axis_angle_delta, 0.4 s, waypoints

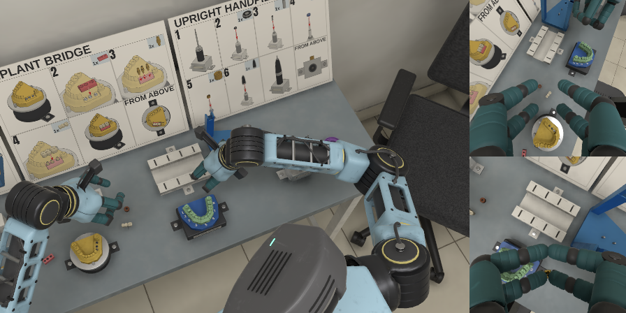R 478 -53 913, 34 20 -92, 50 -87 0, 0, tips 19 -6 108, 19 7 108, -19 8 109, -19 -9 109. L 457 183 1001, 25 -52 -82, -90 -43 0, 24, tips 19 20 131, 19 -20 131, -19 -20 131, -19 20 131. Base. Camera -30 177 2032, 41 -23 -88, -40 -92 6

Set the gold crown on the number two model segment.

right position: -1.9 4.3 -1.3; rotation: -0.02 0.01 -1.00 8.1; thumb: 0.0 0.0 0.0; index: 0.0 -0.1 0.0; middle: 0.0 -0.3 -0.2; ring: 0.0 0.3 -0.2
left position: 0.0 0.0 0.0; rotation: -0.99 0.00 -0.14 0.1; gripper: 2.4; thumb: 0.0 0.0 0.0; index: 0.0 0.0 0.0; middle: 0.0 0.0 0.0; ring: 0.0 0.0 0.0
base: 0.0 0.0 0.0
